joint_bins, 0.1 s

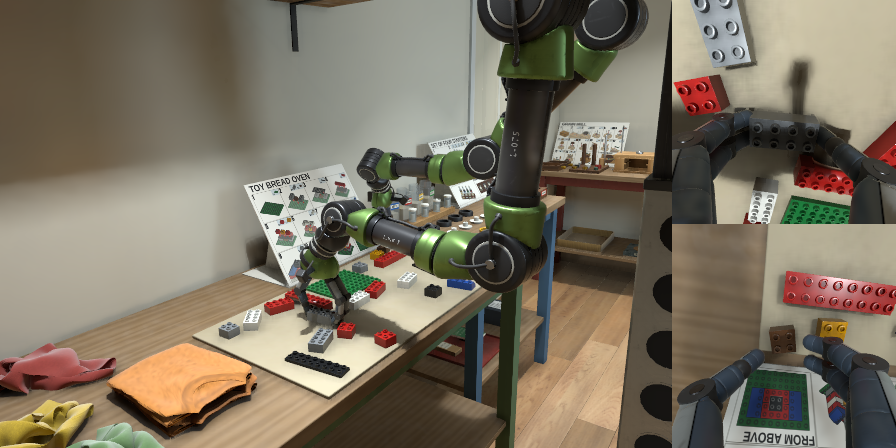R joints -2 35 55 -38 -83 -99, 684 -269 866, -1 2 -100, -23 97 2, 39, tips 0 -29 145, 12 27 147, -12 27 147. L joints -3 -2 101 -7 -60 -168, 518 210 831, -1 0 -100, 99 13 -1, 58, tips 0 37 145, 12 -38 146, -12 -38 146. Torso joints 676. Base. Camera -192 996 1317, 62 -74 -26, -77 -63 -4

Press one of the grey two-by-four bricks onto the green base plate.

128 128 128 128 128 128 79 128 128 128 128 128 128 128 128 128 122 135 130 126 118 130 88 128 128 128 128 128 128 128 128 128 128 128 128 128
